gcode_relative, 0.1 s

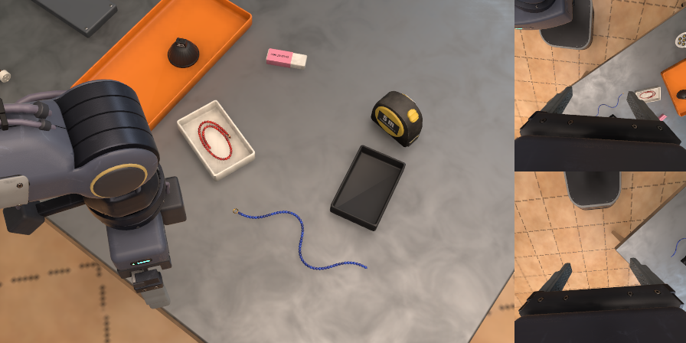R 444 26 1040, 0 0 -100, 0 100 0, 110. L 289 349 1035, 0 0 -100, -2 100 0, 103. Camera 352 71 1717, 8 44 -89, 98 -21 -1

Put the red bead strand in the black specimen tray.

T2 G91 G1 X5.7 Y11.0 Z-6.5 A0.0 B0.0 C2.3 S78.2
